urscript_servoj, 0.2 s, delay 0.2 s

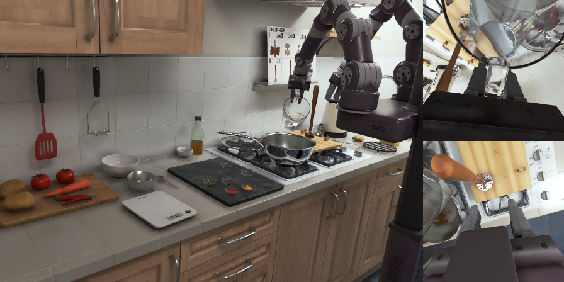R joints 8 1 36 114 1 9 -1, 426 -238 312, 34 -4 -94, -13 -99 0, 50. L joints -26 29 23 88 31 17 -48, 511 -72 297, 31 -32 -89, 72 69 1, 26. Torso joints 968. Base. Camera -593 1382 603, 73 -62 -29, -64 -77 6
servoj([0.1318, 0.0108, 0.6228, 1.9863, 0.0091, 0.1649, -0.0098]) # right
rq_move(119) # right
servoj([-0.4619, 0.5052, 0.3998, 1.5394, 0.5337, 0.2934, -0.8323]) # left
rq_move(184) # left
set_torso([0.968])
set_base([0.000, 0.000, 0.0000])

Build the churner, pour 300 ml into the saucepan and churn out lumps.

servoj([0.1320, 0.0098, 0.6234, 1.9876, 0.0093, 0.1637, -0.0101]) # right
servoj([-0.4595, 0.4890, 0.4134, 1.5448, 0.5608, 0.2863, -0.8610]) # left
rq_move(255) # left
set_base([0.000, 0.000, -0.0001])
